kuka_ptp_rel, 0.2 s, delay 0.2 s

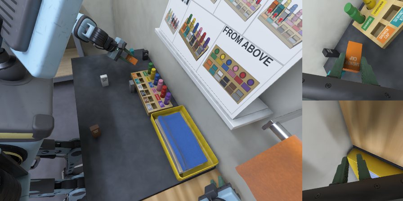R joints 117 69 -90 86 -64 37 -100, 656 -385 866, 62 49 -61, -71 0 -71, 20. L joints 139 75 -108 130 -130 64 -1, 542 336 897, 71 2 -70, -65 -36 -67, 33. Torso joints 311. Base. Camera 348 -407 1440, 29 58 -77, 93 -35 9

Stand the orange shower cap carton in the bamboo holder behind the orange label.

R: PTP_REL {A1 -0.05, A2 -0.04, A3 -0.01, A4 -0.06, A5 0.03, A6 -0.02, A7 -0.05}
L: PTP_REL {A1 1.92, A2 -1.11, A3 -1.64, A4 0.01, A5 1.02, A6 0.64, A7 -6.98}
L: GRIP(29.8)
